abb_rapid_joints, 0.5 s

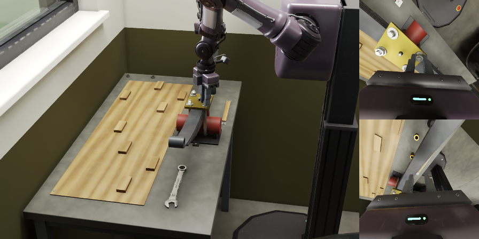R joints 124 65 -124 111 -80 26 9, 411 -286 253, -13 20 -97, -82 -57 -1, 29. L joints 124 10 -132 118 -45 15 -130, 381 44 176, 0 0 -100, -63 78 0, 18. Torso joints 775. Base. Camera 153 1669 988, 17 -86 -48, -98 -19 -1
T_ROB_R: MoveAbsJ [123.7,65.0,-123.6,110.9,-80.2,25.6,8.5], vmax, fine, tool0;
T_ROB_R: g_MoveTo 28.9;
T_ROB_L: MoveAbsJ [123.7,10.0,-131.5,117.5,-45.4,14.9,-129.9], vmax, fine, tool0;
T_ROB_L: g_MoveTo 18.1;
Set_torso [775.3];
Set_base [0.0,0.0,0.0];

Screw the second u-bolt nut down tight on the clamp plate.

T_ROB_L: MoveAbsJ [124.2,9.2,-132.3,117.4,-44.2,15.3,-144.2], vmax, fine, tool0;
T_ROB_L: g_MoveTo 28.1;
Set_base [-0.2,-0.1,0.0];
